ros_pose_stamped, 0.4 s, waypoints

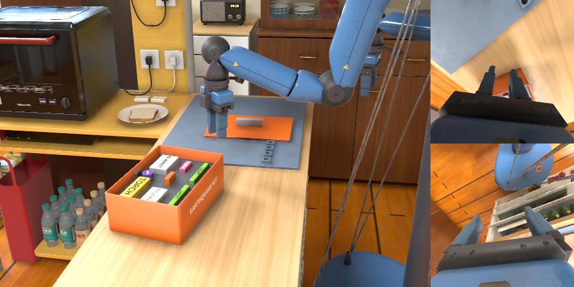R 145 -217 121, 0 -1 -100, 0 100 -1, 94. L 451 333 136, 1 1 -100, -84 54 0, 32. Base. Camera -122 1528 707, 40 -82 -42, -90 -42 -3
right_pose: {position: {x: 0.1452, y: -0.2174, z: 0.1209}, orientation: {x: 0.000, y: 1.000, z: -0.003, w: 0.000}}
right_gripper: {position: 0.0940}
left_pose: {position: {x: 0.4513, y: 0.3332, z: 0.1361}, orientation: {x: -0.480, y: 0.877, z: 0.002, w: 0.006}}
left_gripper: {position: 0.0320}
base: {forward: 0.0000, left: 0.0000, turn_left: 0.000}

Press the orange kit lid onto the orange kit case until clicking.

right_pose: {position: {x: 0.1451, y: -0.2175, z: 0.1208}, orientation: {x: 0.000, y: 1.000, z: -0.002, w: 0.000}}
left_pose: {position: {x: 0.4689, y: 0.1713, z: 0.1213}, orientation: {x: -0.308, y: 0.951, z: -0.001, w: 0.003}}
base: {forward: 0.0000, left: 0.0001, turn_left: 0.000}
